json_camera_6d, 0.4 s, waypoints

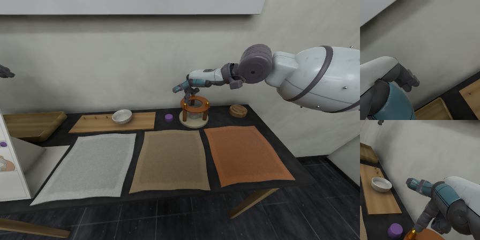R 40 -84 508, -32 62 72, -75 -63 20, 0, tips 81 107 104, 24 68 156, 8 54 93. L -597 -116 362, 0 74 67, 9 67 -74, 119, tips 21 13 152, 30 -130 154, 6 -130 154. Base. Head -5 42. Camera 415, 0 -74 -67
{"right": {"position": [0.040, -0.084, 0.508], "rotation": [-0.575, 0.475, -0.665, -0.752, -0.627, 0.203], "gripper": 0.000, "thumb": [0.081, 0.107, 0.104], "index": [0.024, 0.068, 0.156], "middle": [0.008, 0.054, 0.093]}, "left": {"position": [-0.597, -0.116, 0.362], "rotation": [0.996, -0.059, 0.065, 0.087, 0.667, -0.740], "gripper": 0.119, "thumb": [0.021, 0.013, 0.152], "index": [0.030, -0.130, 0.154], "middle": [0.006, -0.130, 0.154]}, "base": [0.000, 0.000, 0.000], "head": [-0.087, 0.733]}

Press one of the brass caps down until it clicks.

{"right": {"position": [0.037, -0.085, 0.510], "rotation": [-0.576, 0.475, -0.665, -0.752, -0.627, 0.203], "gripper": 0.000, "thumb": [0.037, 0.052, 0.097], "index": [0.022, 0.065, 0.155], "middle": [0.008, 0.054, 0.093]}, "left": {"position": [-0.597, -0.116, 0.362], "rotation": [0.996, -0.059, 0.065, 0.087, 0.667, -0.740], "gripper": 0.119, "thumb": [0.021, 0.013, 0.152], "index": [0.030, -0.130, 0.154], "middle": [0.006, -0.130, 0.154]}, "base": [0.000, 0.000, 0.000], "head": [-0.087, 0.733]}
